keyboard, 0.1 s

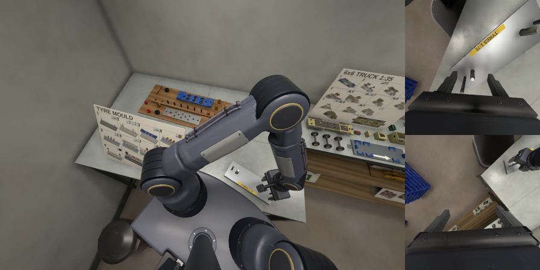R 557 417 -12, 0 100 0, -62 0 78, 110. L 292 738 125, -1 100 0, -18 0 98, 72. Base. Head 35 61. Camera 1574, 0 88 48, 100 0 0

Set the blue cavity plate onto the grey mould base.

L> a1 r2
